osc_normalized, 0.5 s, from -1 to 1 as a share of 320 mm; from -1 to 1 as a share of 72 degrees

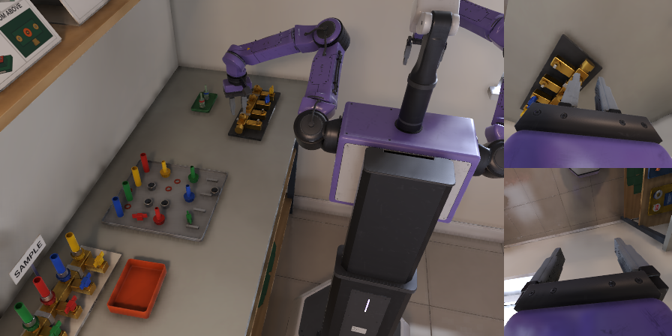R 544 -59 291, 0 0 -100, 0 100 0, 94. L 347 549 120, 1 0 -100, -47 88 -1, 30. Base. Camera -910 156 1046, 71 19 -68, 26 -97 -1

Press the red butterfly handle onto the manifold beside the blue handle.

[0.000, 0.000, 0.000, 0.000, 0.000, 0.000, -1.00, -0.405, 0.151, 0.001, 0.001, -0.002, 0.292, 0.36, 0.000, 0.000, 0.000]
